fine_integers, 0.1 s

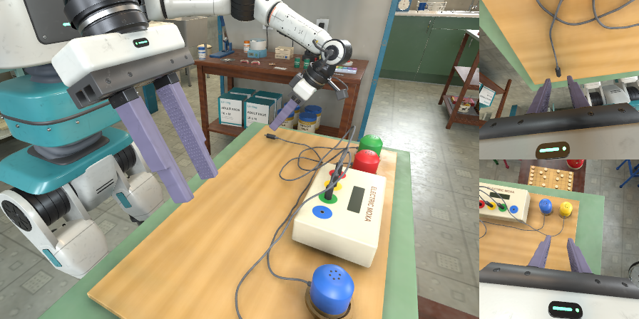R 518 -210 1014, 44 -3 -90, -6 -100 0, 40. L 456 334 851, -54 2 -84, -5 -100 1, 40. Base. Camera 677 -427 1204, -35 77 -53, 91 41 -1
51782,-21032,101385,30463,-914,7042,4032,45582,33391,85088,-30043,784,8842,3964,0,0,0

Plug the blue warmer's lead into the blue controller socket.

51782,-21011,101375,30465,-914,7044,4032,45162,33458,82888,-30049,782,8833,3964,-10,-1,1
